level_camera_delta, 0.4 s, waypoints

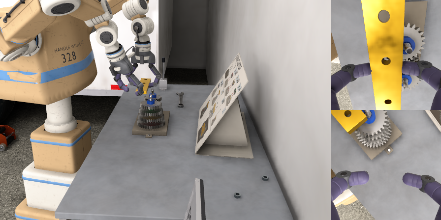R -108 381 1139, 29 92 28, 69 0 -72, 43, tips 0 -30 130, 0 30 131. L -83 412 1308, 0 100 1, 100 0 -7, 34, tips 0 26 130, 0 -24 130. Base. Camera 562, 0 36 93, 100 -1 0

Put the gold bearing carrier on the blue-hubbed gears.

R500500500500500500501t500500500i500500500 L531503500498500500485t500485493i500522489 B500500500
